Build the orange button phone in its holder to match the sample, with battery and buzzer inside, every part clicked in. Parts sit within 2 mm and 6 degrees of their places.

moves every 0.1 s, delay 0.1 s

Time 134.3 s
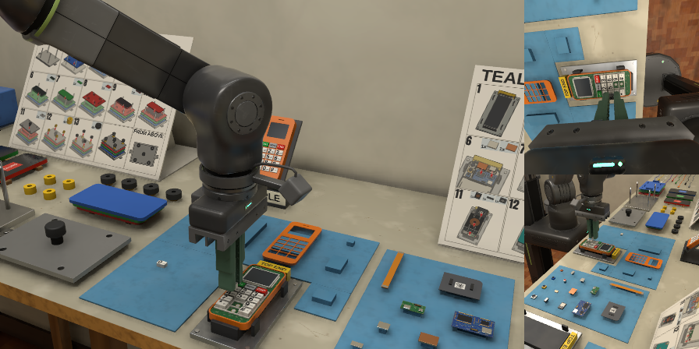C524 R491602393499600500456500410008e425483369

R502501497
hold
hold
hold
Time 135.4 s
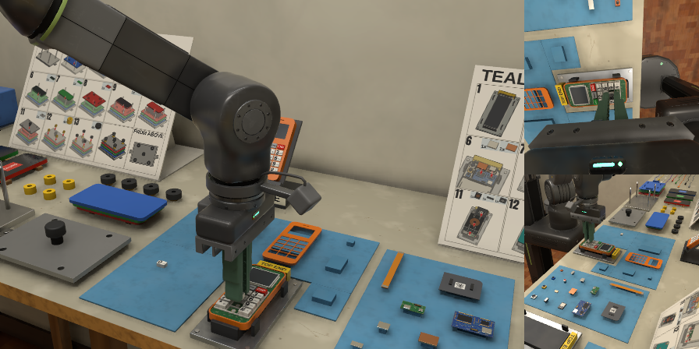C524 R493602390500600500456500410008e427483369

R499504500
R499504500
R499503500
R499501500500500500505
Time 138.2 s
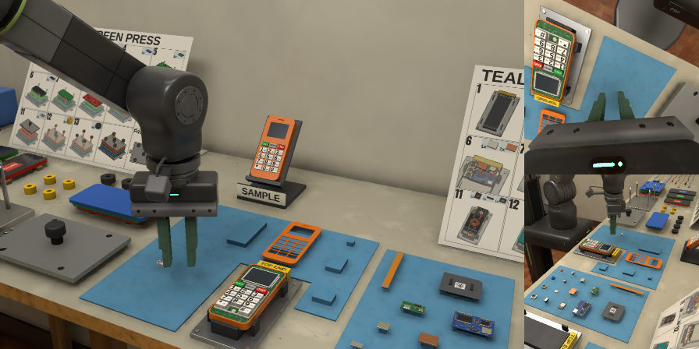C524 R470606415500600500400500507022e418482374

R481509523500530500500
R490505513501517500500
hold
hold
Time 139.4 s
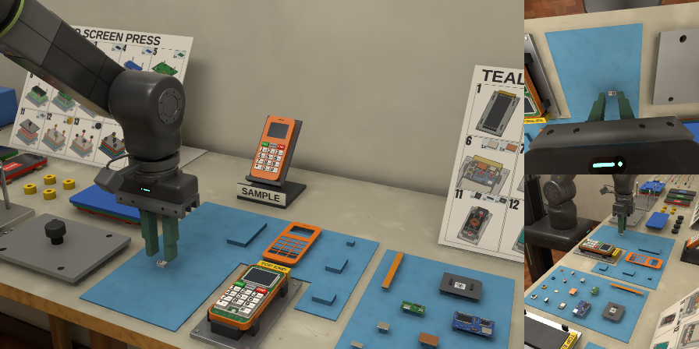C524 R464609423500600500410500543022e417483379

R500506499
R500511499
R500508500
R499502500
R499500499
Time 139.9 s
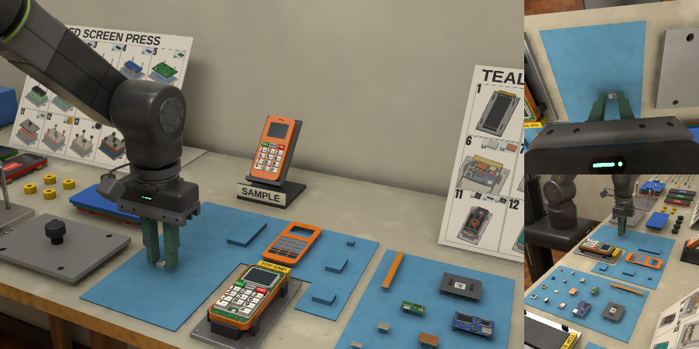C524 R464612423500600500410500543022e418484382

hold
R500500500500500501489
hold
hold
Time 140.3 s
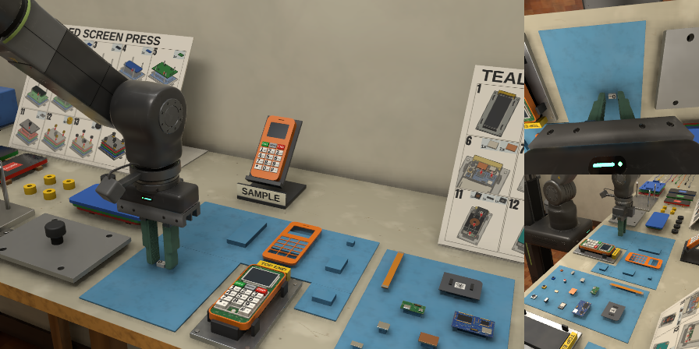C524 R464612423500600500410500543022e419484382

R499499499
R499499499500500499495
R499495499
R501490498
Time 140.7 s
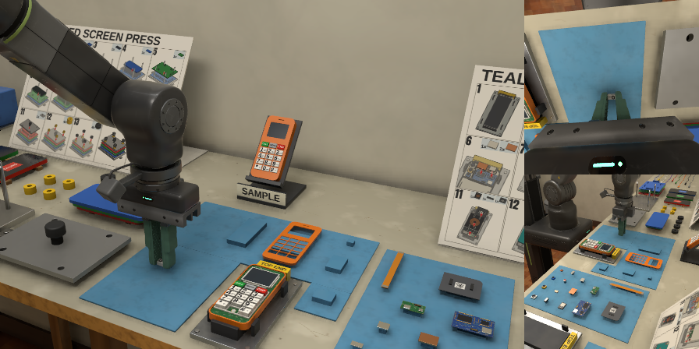C524 R464612423500600500410500543013e418484381

R507489491
R514490481
R522489471
R528487464
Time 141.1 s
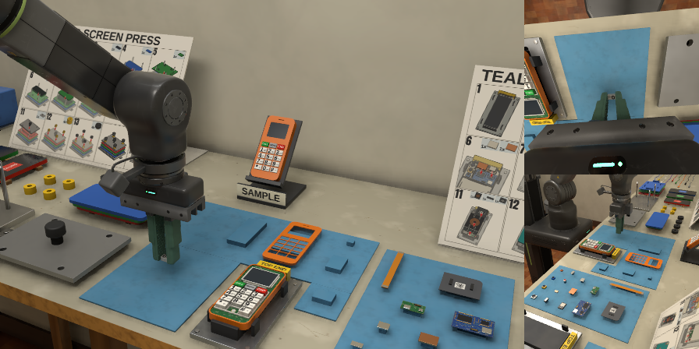C524 R468608417500600500410500543013e418483375

R531488461
R531490461
R531493461
R530495462499501500500
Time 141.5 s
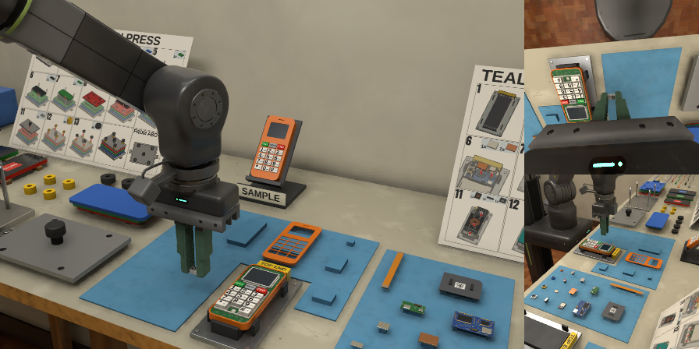C524 R480603403500600501410500543013e420482370

R525498468
R518501476
R509501487
R502500496500500499500
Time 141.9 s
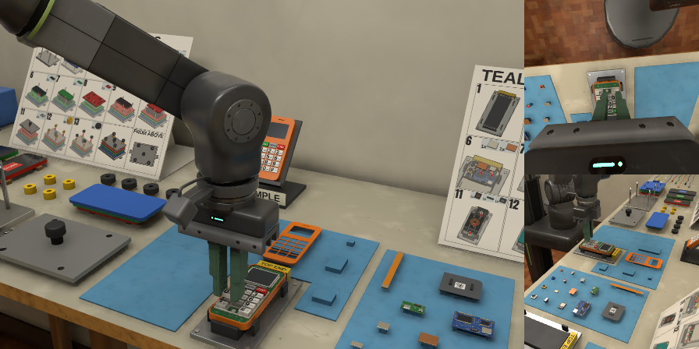C524 R492602388499600500410499544013e426483367

hold
R499500500
hold
hold
R499502500
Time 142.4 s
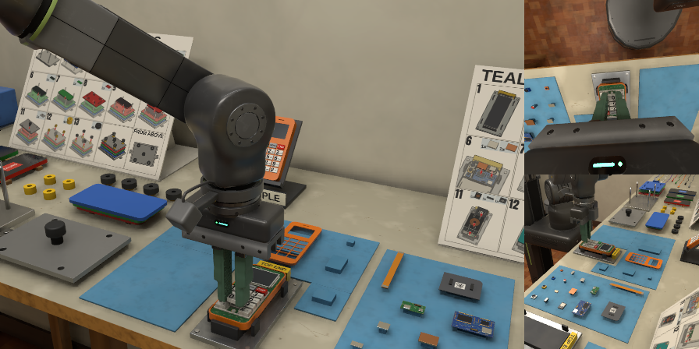C524 R492602388500600500410500544013e425483367

R499504500
R499505500
R500503500
R500502500
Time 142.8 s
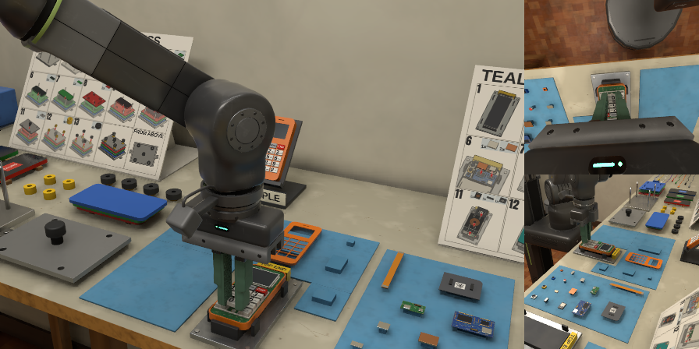C524 R492604388500600500410500544013e426483368

R499501500500500500514
R499500500500500500505
hold
hold
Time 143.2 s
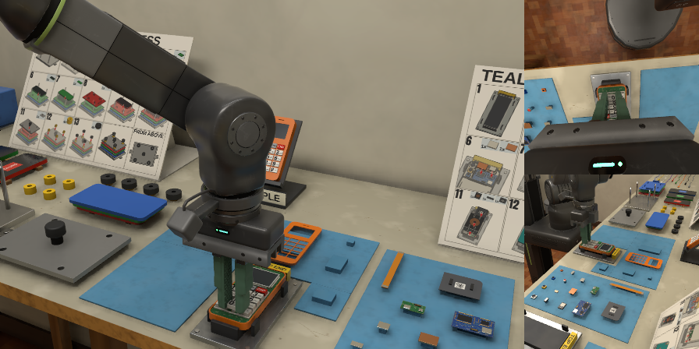C524 R492605388500600500410500544017e427483368

R499499500
R499497500
R498495501
R494496503
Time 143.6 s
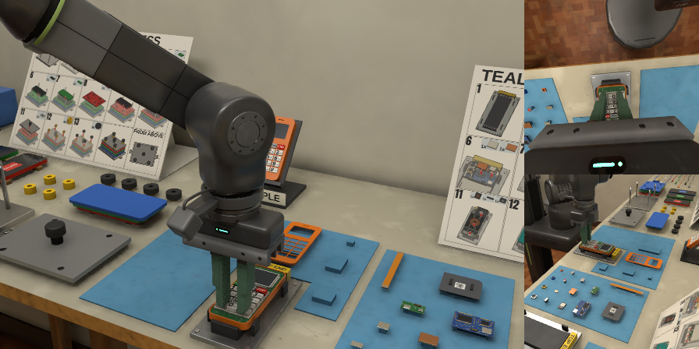C524 R492604388500600500410500544018e426483368

R490499505
R491505504
R496509501
R499507499
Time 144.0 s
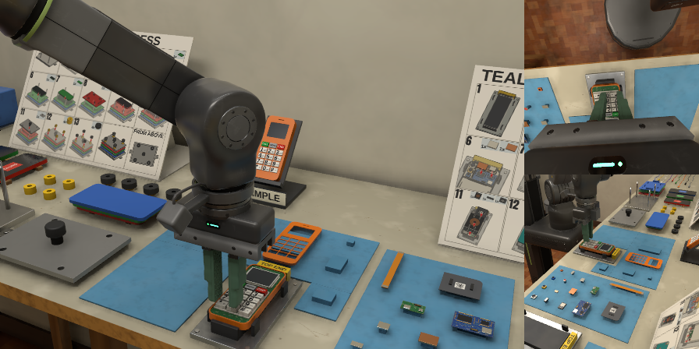C524 R489604389500600500410500544018e425483368

hold
hold
hold
R499498500
R500492501
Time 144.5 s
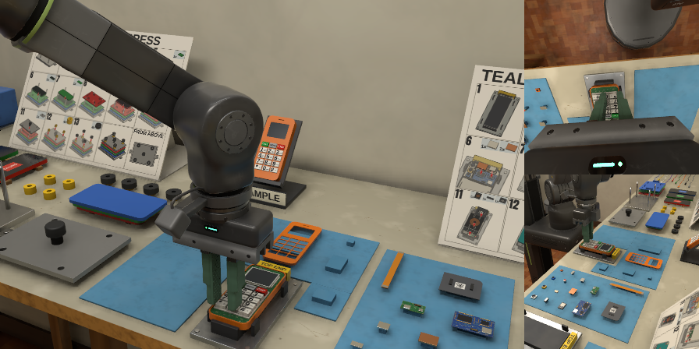C524 R489605389500600500410500544018e425483368

R505491510
R510495520500500500540
R515498532500500500540
R519499540500500500540
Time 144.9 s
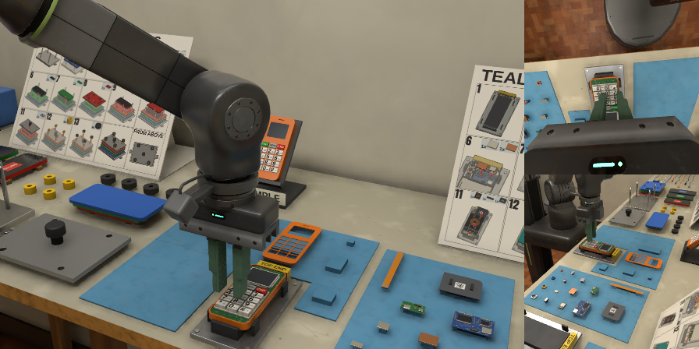C524 R491602394500600500410500544018e426483369

R521501543500500500540
R521503543500500500526
R521504543
R521506543
